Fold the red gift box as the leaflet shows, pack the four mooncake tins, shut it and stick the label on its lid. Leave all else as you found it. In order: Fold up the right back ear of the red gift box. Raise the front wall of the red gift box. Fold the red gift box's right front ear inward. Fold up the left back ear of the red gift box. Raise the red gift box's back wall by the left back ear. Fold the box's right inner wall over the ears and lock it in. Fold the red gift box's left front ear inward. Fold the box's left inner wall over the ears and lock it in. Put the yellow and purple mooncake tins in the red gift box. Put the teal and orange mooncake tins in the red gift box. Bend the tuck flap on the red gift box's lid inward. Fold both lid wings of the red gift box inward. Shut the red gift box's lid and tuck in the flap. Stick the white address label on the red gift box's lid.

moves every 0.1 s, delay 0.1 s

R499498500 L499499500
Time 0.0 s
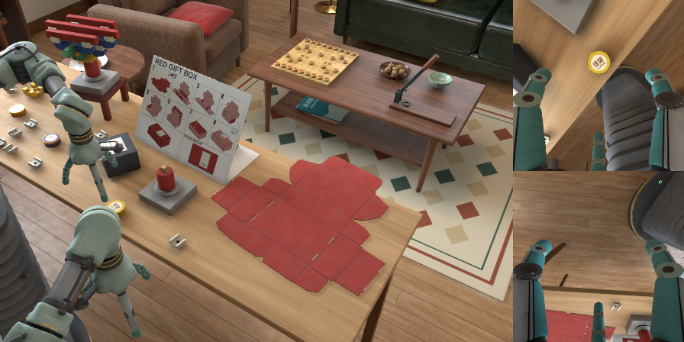C542 R430731394500600500448500585142t500418647i571541647m429541647e400693334 L388738498500600500552500415142t500582647i571459647m429459647e340672550

Lt500492503i496502502m504502502
Lt500463510i487506506m512507506
R498499500 Lt500431507i466516510m532519510
Lt500408489i448526507m550530507
Lt500420476i458521504m540524504
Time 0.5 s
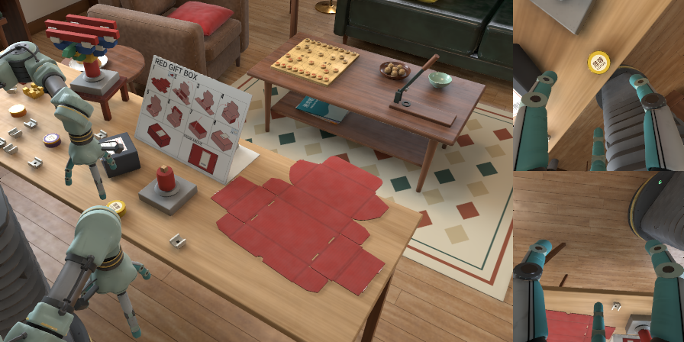C542 R430731394500600500448500585142t500418647i571541647m429541647e400693334 L388738498500600500552500415089t500534657i552468654m446469654e340672550

Lt500452478i474513500
Lt500481488m509505500
Lt500495496i492504498m508504498
Lt500503501i492506491m510505490
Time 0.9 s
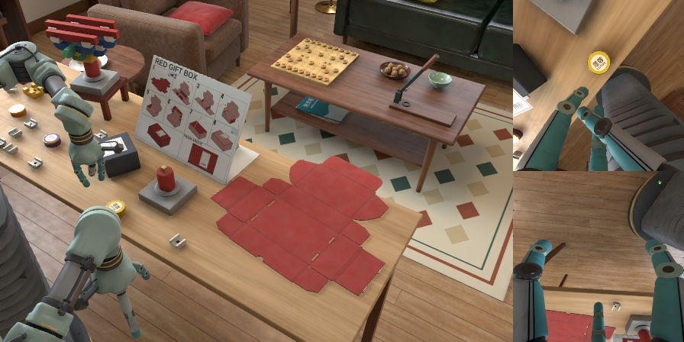C542 R430731394500600500448500585142t500418647i571541647m429541647e399693334 L388738498500600500552500415036t500471634i518485656m478488657e340672550

Lt500521512i494507474m509505473
Lt500524512i499505459m503501459
Lt500522510i507499462m494496463
Li505496474
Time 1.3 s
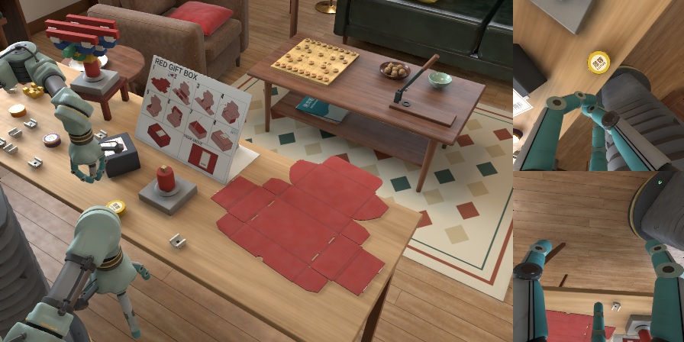C542 R430731394500600500448500585142t500418647i571541647m429541647e399693334 L388738498500600500552500415015t500481638i513495628m487496628e340672550

Lt500511505i502497490m498497490
Lt500506502i502498497m497498497
Li501499498m499499498
Lt500503501
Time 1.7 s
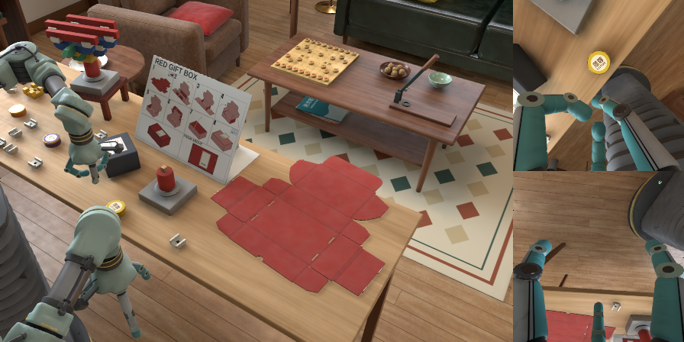C542 R430731394500600500448500585142t500418647i571541647m429541647e399693334 L388738498500600500552500415010t500498646i516491610m484491610e340672550

hold
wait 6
R499498504t500501500i499500500m501500500 L498498501500499500500
R499499521503500500500t500509500i492496500m508496500 L498497502499492500500
R499499542506500500500t500512500i490494500m510494500e519508526 L498496504497484500500
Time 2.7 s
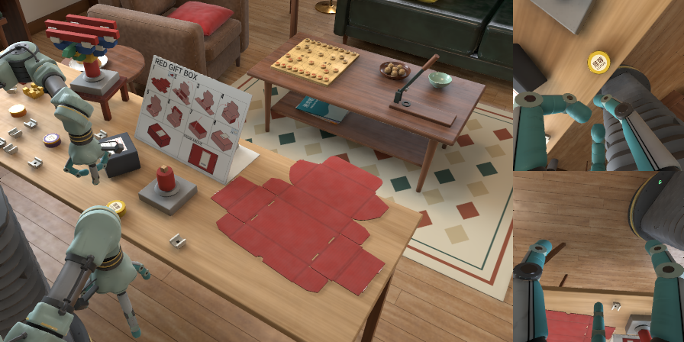C542 R430731396500600501448499585142t500421647i569540647m432540647e400693335 L388738498500600500554500416009t500500647i516490608m484490608e340672550

R499499557508499501500t500511500i491494500m509494500e525514538 L498495505496478500500
R499499563508499501500t500508499i491495499m509495499e526515543 L498495506495476500500
R498499563508499501500t500506500i491495500m509495500e524518545 L498494506496476500500
R498499563509500500500t500505500i491495500m509495500e521513544 L498494505496476500500
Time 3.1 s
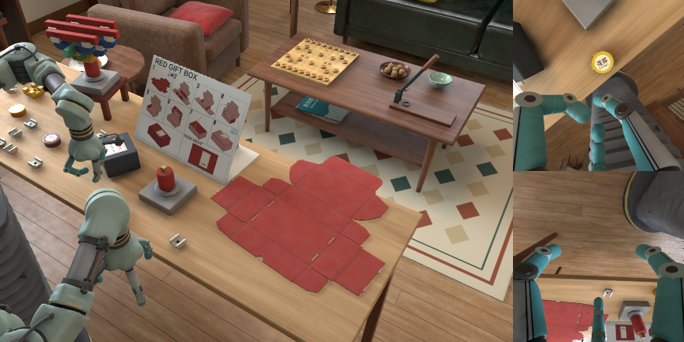C542 R431731416499600510447491584114t500434647i556532647m444532647e409698349 L388736500500600495574496433009t500500647i516490608m484490608e337675553

R498499562509500500500t500506500i490494500m510494500e519512545 L497494505496476500500
R499499562509499500500t500507500i490494500m510494500 L497494505496476500500
R499499563509499501500t500508500i490494500m510494500 L497494506496476500500
R499500563509499501500t500508500i490494499m510494499 L498494506496476500500
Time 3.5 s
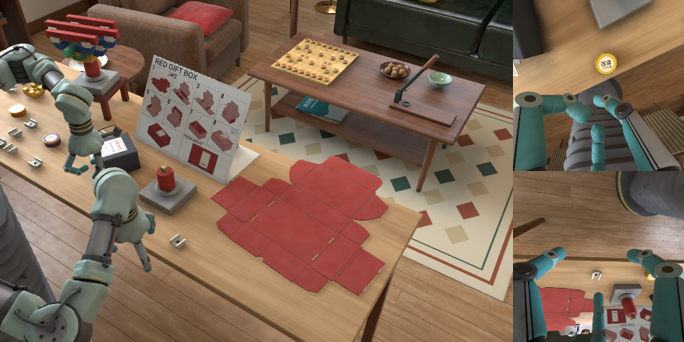C542 R431732438498598520447482583092t500441647i545526647m455526647e415702364 L387735502502600490590494457009t500500647i516490608m484490608e335677555

R499500563509500501500t500508500i490494495m510494495 L498494505495476500500
R499500559509499500500t500508500i490494491m510494491 L498494505495476500500
R498499542t500508500i488493487m512493487 L498494505496476500500
Rt500511495i490494490m510494490 L498494505496476500500
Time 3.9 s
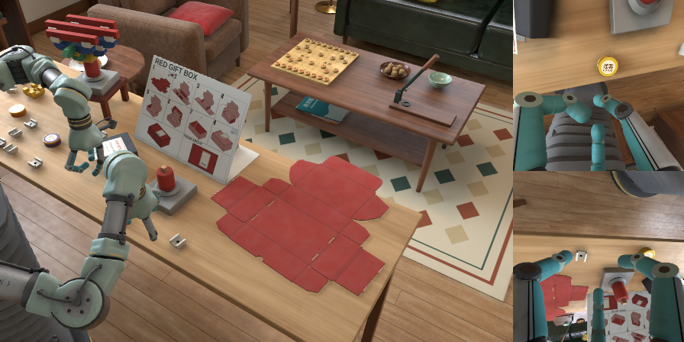C542 R431732458497596529446474580064t500451647i531518638m469518638e418707380 L387733503505599486599493485009t500500647i516490608m484490608e332679558

Rt500512492i497498494m503498494 L497495505496476500500
Rt500512489i497499498m503499498 L497494504496476500500
Rt500513490i498499500m502499500 L498494504496476500500
Rt500509497i496498499m504498499 L498494505496476500500
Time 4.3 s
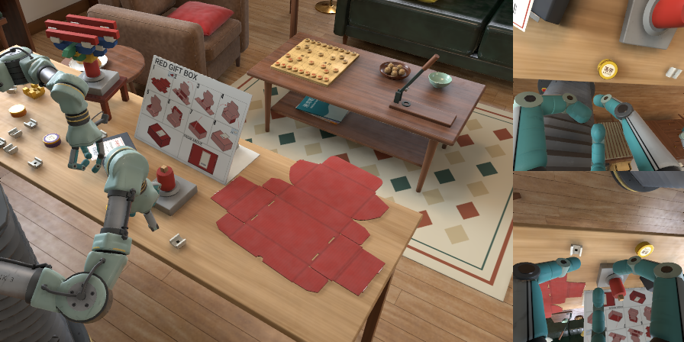C542 R431732459497595530446473580046t500467636i526515633m474515633e419707381 L387731505509598484599493514009t500500647i516490608m484490608e329682560

Rt500506501i488493494m512493494 L498495505496476500500
Rt500495503i500499500m500499500 L497495505496476500500
Rt500498497i502501501m498501501 L498494505496476500500
Rt500500496 L498494505495476500500
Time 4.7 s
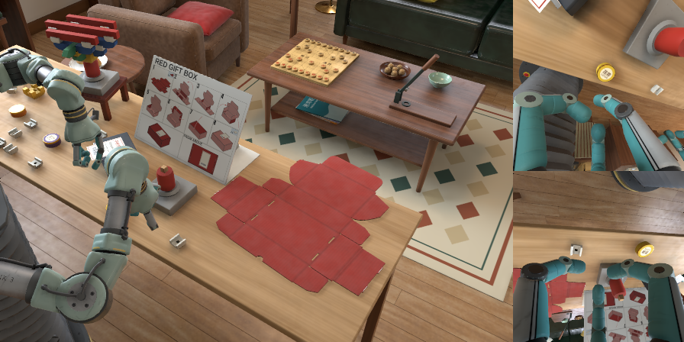C542 R431732459497595530446473580038t500468636i522512631m478512631e419707381 L387730507514597482591494542009t500500647i516490608m484490608e326684562

Rt500503496 L498494504495476500500
Rt500503498i494497497m506497497 L498495504496477500500
Rt500508496i486492492m514492492 L498496503498484500500
Rt500502500i499500500m501500500 L498497502499492500500
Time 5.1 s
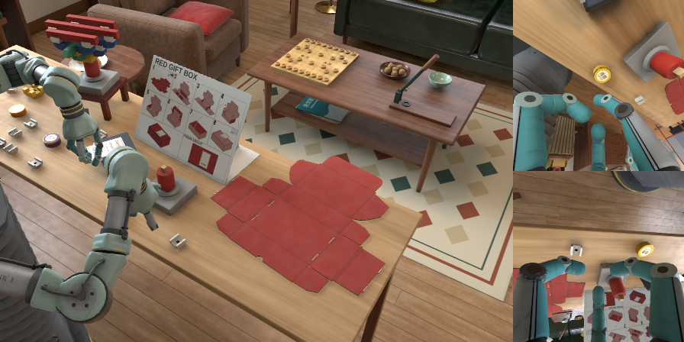C542 R431732459497595530446473580031t500473632i519511630m481511630e419707381 L387729508519597482576497565009t500500647i516490608m484490608e324686564

Rt500499501i506503503m494503503
hold
hold
hold
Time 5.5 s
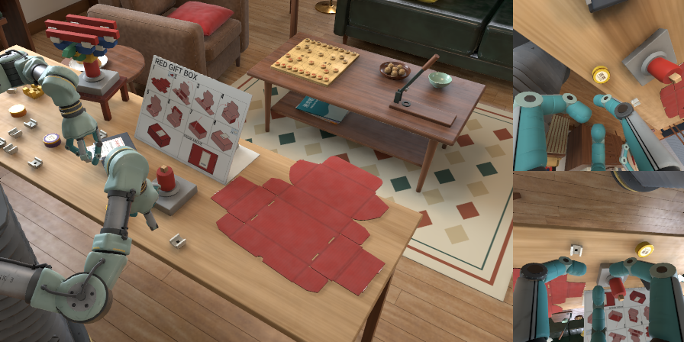C542 R431732459497595530446473580039t500472633i524513632m476513632e418707381 L387728508519596482575498566009t500500647i516490608m484490608e323686564

hold
R498498500 L498498499
R498497500
hold
hold
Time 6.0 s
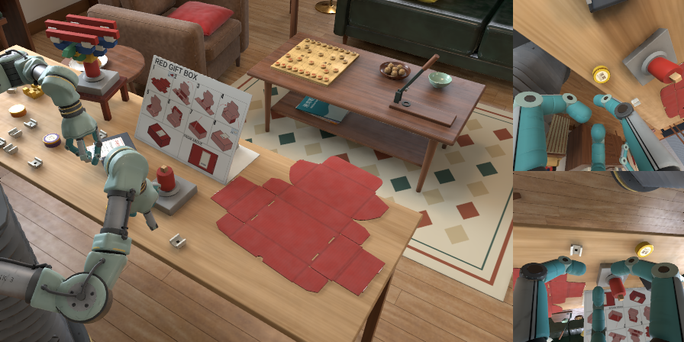C542 R431732459497595530446473580040t500472633i524514632m476514632e419707381 L387728508519596482575497566009t500500647i516490608m484490608e323686564

hold
hold
B502495501
B506487504
B511477507
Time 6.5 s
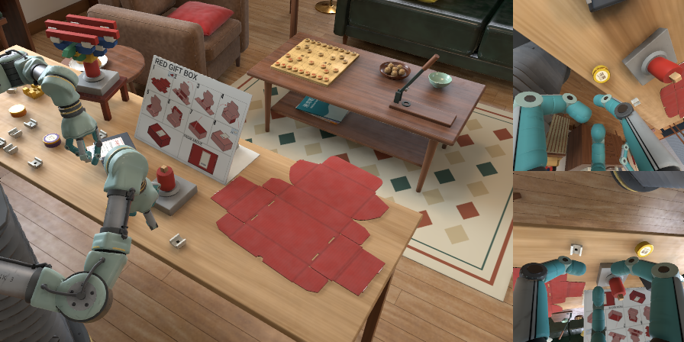C542 R432731459497595530446474580040t500472633i524514632m476514633e421707380 L387728508520596482575497566009t500500647i516490608m484490608e325686563

B516468509
B520459511
B523452514
B526446516
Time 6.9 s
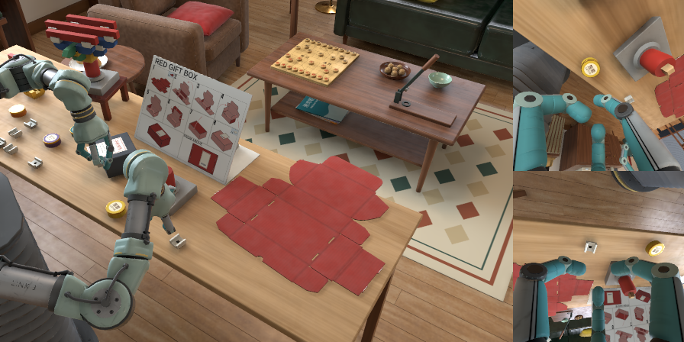C542 R447732454496595530443473578040t500472633i524514632m476514633e437707375 L400728501520596483573498569009t500500647i516490608m484490608e336686554

B529441517
B531438517
B532436518
B532435519
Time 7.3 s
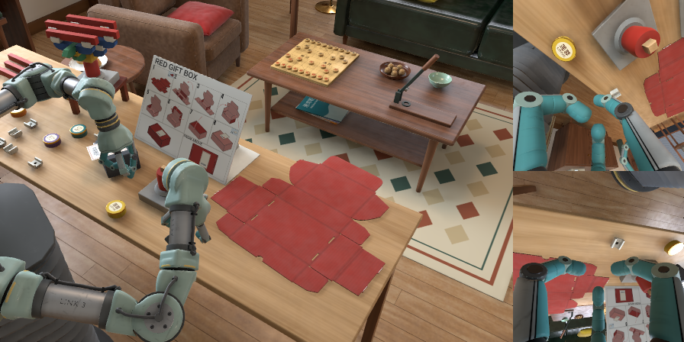C542 R469732447495595530439473575040t500472633i524514632m476514633e463707367 L421728492521596484569497572009t500500647i516490608m484490608e353686542

B531435519
B530438518
B528442516
B526447515
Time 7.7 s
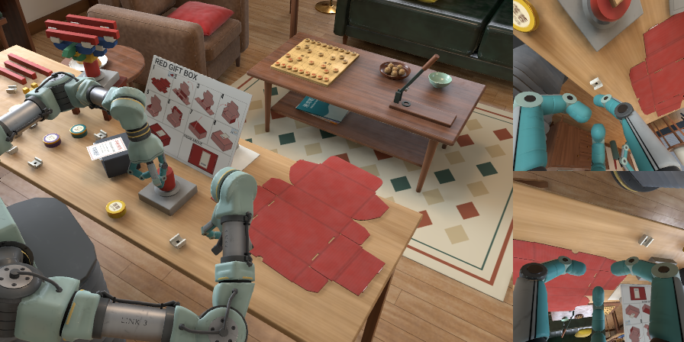C542 R493732440493595529436473572040t500472633i524514632m476514633e491707361 L442728483521597485565497576009t500500647i516490608m484490608e372686530

B523453513
B519461511
B515470509
B510479507
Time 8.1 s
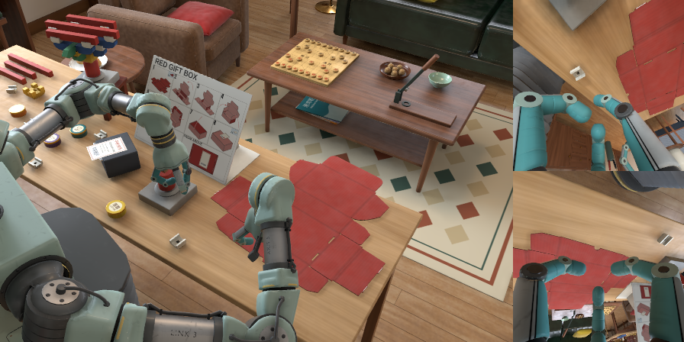C542 R509732437492595529433473569040t500472633i524514632m476514633e509706358 L456728478522597486563498578009t500500647i516490608m484490608e384686522

B506488504
B503494502
B504491503
B508481506
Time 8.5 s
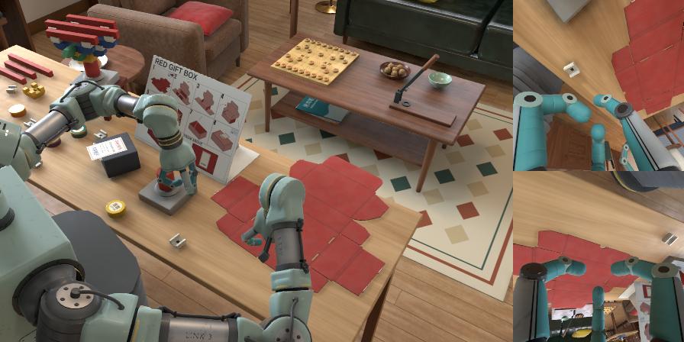C542 R511731437492595529432474569040t500472633i524514632m476514633e514706357 L458728477522596486562497578009t500500647i516490608m484490608e387686521

B513470510
B518460513
B521451516
B525445518
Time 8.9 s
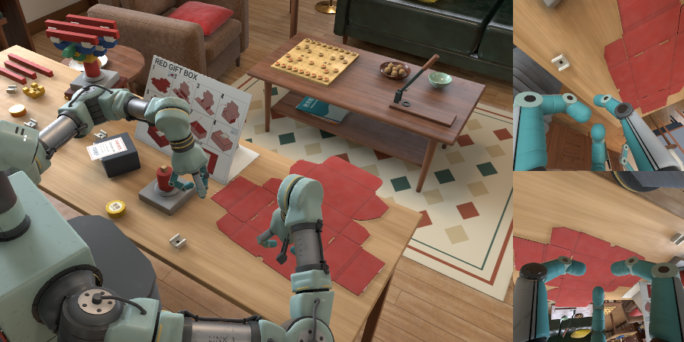C542 R525732435491595529430473567040t500472633i524514632m476514633e529707355 L471728473522596486559498580009t500500647i516490608m484490608e398686514

B527440520
B529437521
B529436522
B529436521
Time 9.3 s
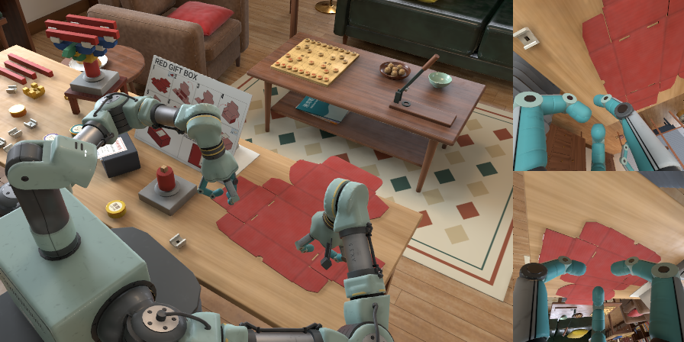C542 R548732432489595528426473562040t500472633i524514632m476514633e557707353 L491728467523596488554497584009t500500647i516490608m484490608e416686504

B528438520
B526442519
B523448518
B520455515
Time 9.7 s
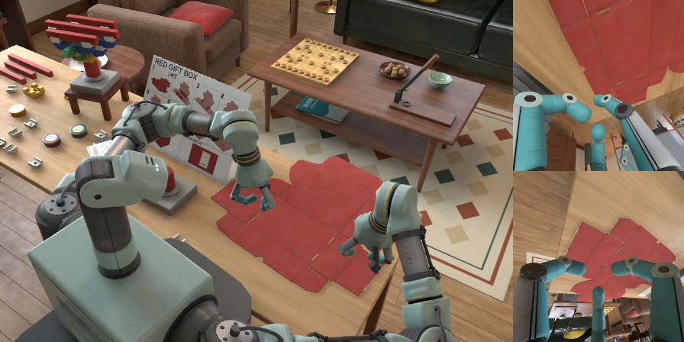C542 R570732430487595528423473558040t500472633i524514632m476514633e583707352 L512728462524597489550498587009t500500647i516490608m484490608e433686495

B516464512
B512473509
B507484506
hold
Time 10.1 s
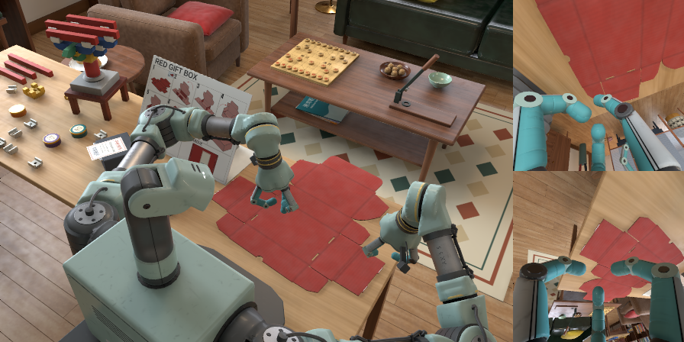C542 R580732431487595527422473556040t500472633i524514632m476514633e595706353 L521728461524597490547498588009t500500647i516490608m484490608e442686491

hold
hold
hold
hold
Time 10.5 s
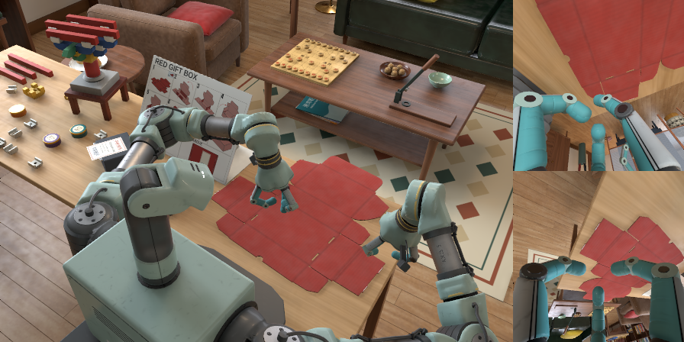C542 R579731431487595527421474556040t500472633i524514632m476514633e595707352 L520728461524596490547497588009t500500647i516490608m484490608e442686491

hold
hold
hold
hold
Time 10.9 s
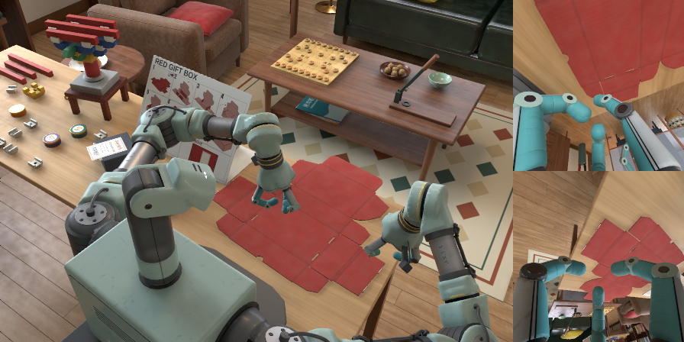C542 R580732431487595527421473556040t500472633i524514632m476514633e596707352 L521728461524597490547498588009t500500647i516490608m484490608e442686491

R497508517500501500500 L500515515500501500500
R497517534 L501531530500502500500
R495525548500502500500e486507540 L502545544500503500500
R495526552e484506542 L502547548500503499500
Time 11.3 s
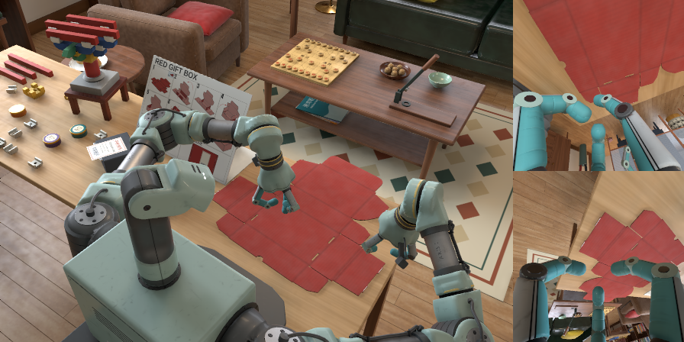C542 R579737439487595527422473557040t500472633i524514632m476514633e593709360 L522736468524597489549498587009t500500647i516490608m484490608e440690491

R494525552501502500500e483503542 L501547547500503499500
R494525551501502500500e481502542 L501543542
R495525550e479501542 L500530529
R495526550501502499500 L500514515
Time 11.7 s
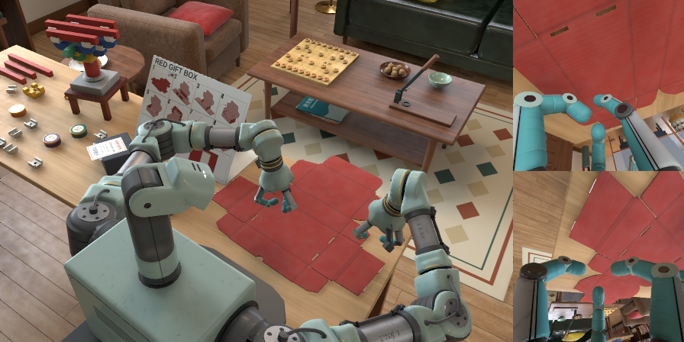C542 R578746458487595527423473558040t500472633i524514632m476514633e587709374 L523752484524596488551498586009t500500647i516490608m484490608e438698491

R495526550501502499500
R495524547501502499500e471498544
R497516533e478496532
Re488496517 L500498499500501500500
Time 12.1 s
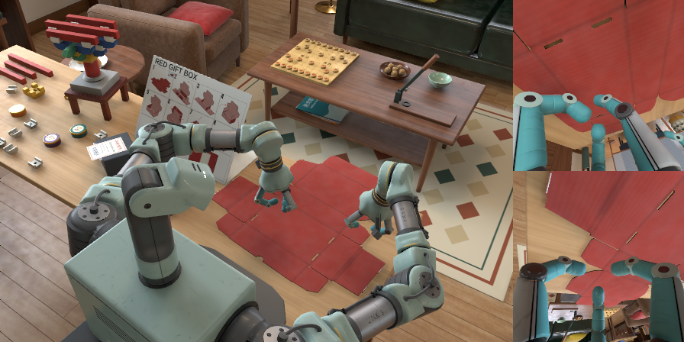C542 R577755474488595528424473560040t500472633i524514632m476514633e579709388 L523753485524596488551498586009t500500647i516490608m484490608e438698491

R500501503501501500500
L500499498
hold
R499498499500500500500
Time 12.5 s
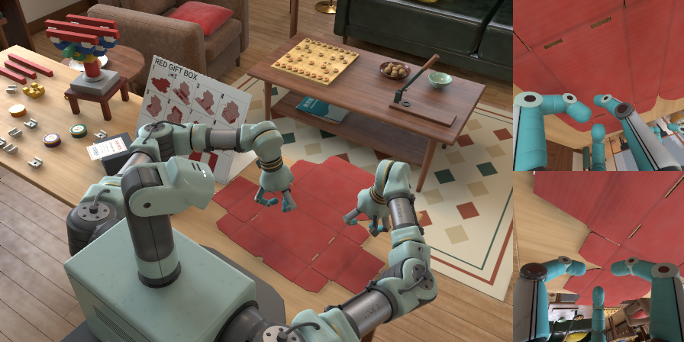C542 R577755475488595528425473560040t500472633i524514632m476514633e578709388 L523753485524596488552498585009t500500647i516490608m484490608e438698490

hold
R500508498 L501509498
R502525496 L503528496
R503532494 L504539495
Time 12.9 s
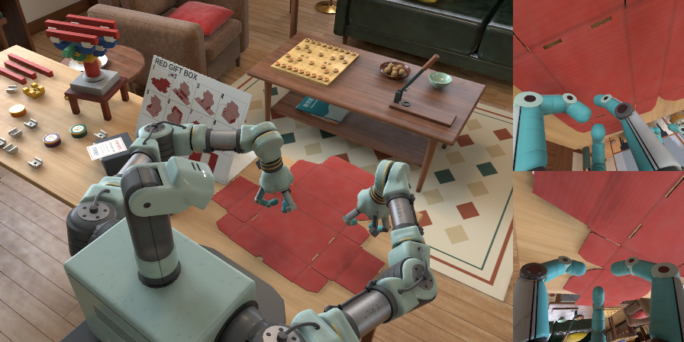C542 R577758475488595528425473560040t500472633i524514632m476514633e578710388 L523756484524596488552498585009t500500647i516490608m484490608e438700490

R502524496 L503537496
L501526498
L499520499
L499515499
